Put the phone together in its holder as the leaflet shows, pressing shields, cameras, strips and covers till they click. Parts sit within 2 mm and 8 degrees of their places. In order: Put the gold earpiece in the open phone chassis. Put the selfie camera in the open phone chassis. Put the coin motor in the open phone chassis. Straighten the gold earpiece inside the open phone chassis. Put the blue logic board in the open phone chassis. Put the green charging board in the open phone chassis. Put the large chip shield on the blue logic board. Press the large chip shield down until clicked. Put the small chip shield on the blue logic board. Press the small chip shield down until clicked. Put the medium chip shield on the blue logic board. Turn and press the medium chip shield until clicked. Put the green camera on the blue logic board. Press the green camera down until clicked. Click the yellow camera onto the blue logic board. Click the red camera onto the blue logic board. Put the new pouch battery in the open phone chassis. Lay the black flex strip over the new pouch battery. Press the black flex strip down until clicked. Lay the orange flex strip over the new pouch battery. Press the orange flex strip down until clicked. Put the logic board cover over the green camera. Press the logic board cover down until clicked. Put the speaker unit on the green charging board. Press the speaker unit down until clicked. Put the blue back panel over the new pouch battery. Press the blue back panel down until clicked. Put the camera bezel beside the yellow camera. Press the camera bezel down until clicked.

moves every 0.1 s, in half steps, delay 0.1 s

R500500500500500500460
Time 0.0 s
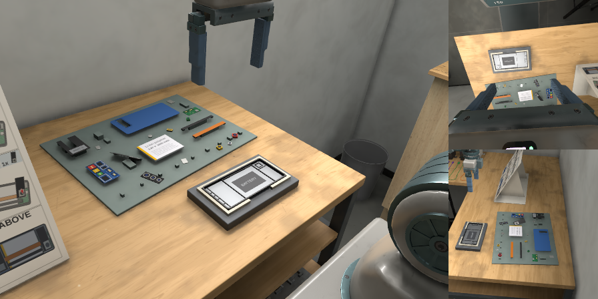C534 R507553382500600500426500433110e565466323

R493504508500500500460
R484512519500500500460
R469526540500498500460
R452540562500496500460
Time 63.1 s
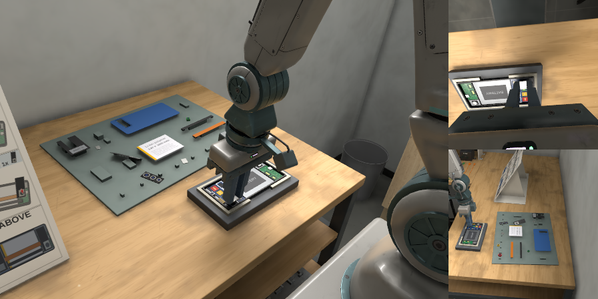C534 R513611377492599508426500432013e544473345

hold
R500502500
R500504500
R500506500500498500500
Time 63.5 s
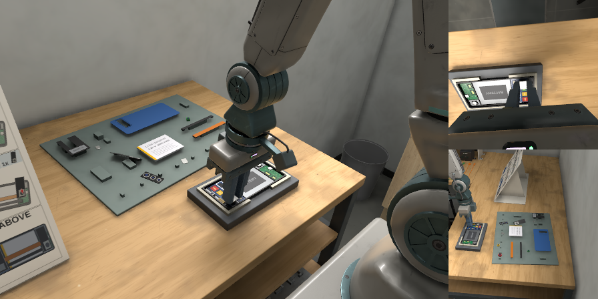C534 R513611377492599508426500432013e543473345

R500508500
R502508501
hold
R500502500500500500503
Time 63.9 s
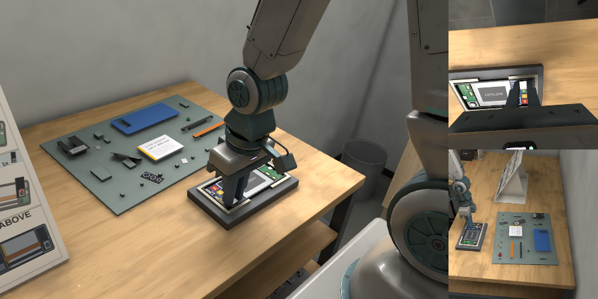C534 R513612377492599508427500432013e542473347

hold
R500500500498500499500
R500496500496502495500
R500494500491502492500
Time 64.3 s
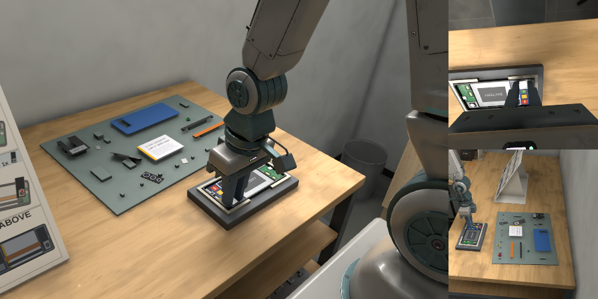C534 R513612377494600506427500432016e542474347

R500496500489500491500
R502498501491500492500
R501500498494500494500
hold
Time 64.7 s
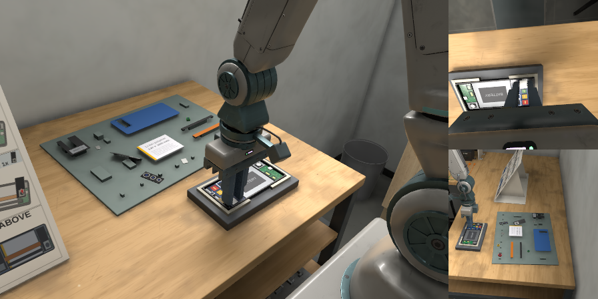C534 R513612377499600500426499432016e541474348

R500500500
R502500501500500500484
hold
hold
hold
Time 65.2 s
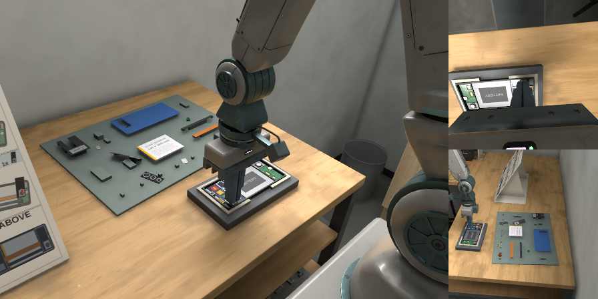C534 R513612377500600500426500432000e541474348

R500502500
R500512500
R500520500
hold
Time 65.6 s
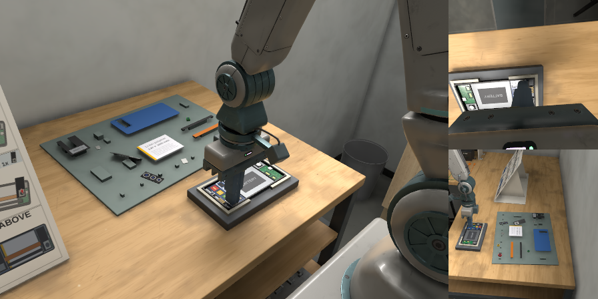C534 R513613377500600500426500432000e540475349

hold
R500504500
R500496500
R495484504
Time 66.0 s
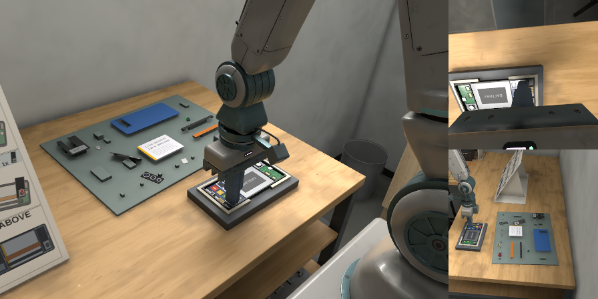C534 R513613377500600500426499432000e540475349

R485474510
R457474526500502500500
R426480542500504500517
R405490555500506500500
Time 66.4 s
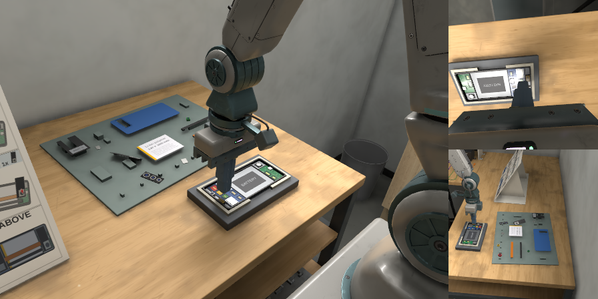C534 R504607382500600500425500433000e539475348

R396496561500506500500
R392500564500506500500
R389500565502506501500
R389500565502506501500
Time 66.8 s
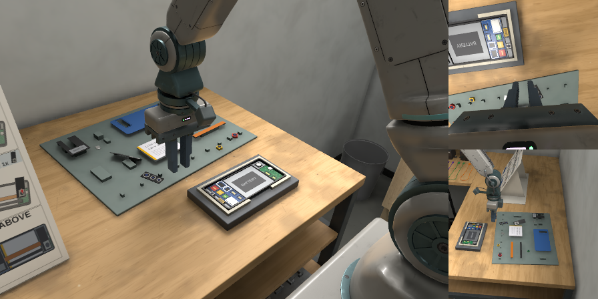C534 R481607395500600499422500437017e526484356

R390500563502506501500
R392500564499506502500
R392500564501506503500
R392504564502504501500
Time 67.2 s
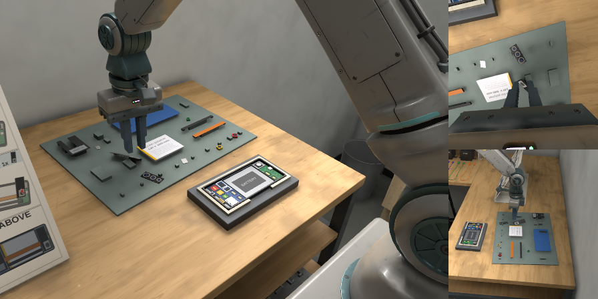C534 R457607409500600499419499441017e513497364

R398508558502504501500
R420518545
R447524531501502503500
R475518515
